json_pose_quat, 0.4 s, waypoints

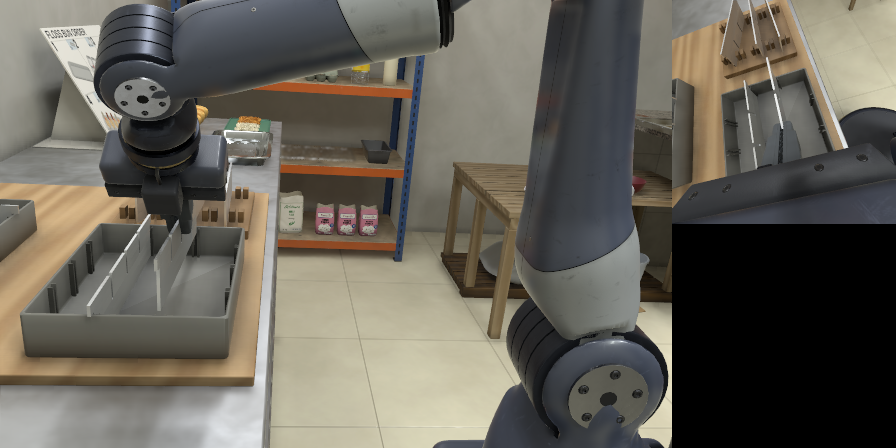R 448 -176 108, 0 -61 -79, -100 1 0, 2. Base. Camera 347 440 329, -11 -94 -33, -99 9 7
{"arm": {"position": [0.448, -0.176, 0.108], "rotation": [0.228, 0.667, -0.672, 0.227], "gripper": 0.002}, "base": [0.000, 0.000, 0.000]}

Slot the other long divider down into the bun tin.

{"arm": {"position": [0.448, -0.175, 0.097], "rotation": [0.238, 0.663, -0.669, 0.239], "gripper": 0.000}, "base": [0.000, 0.001, 0.000]}
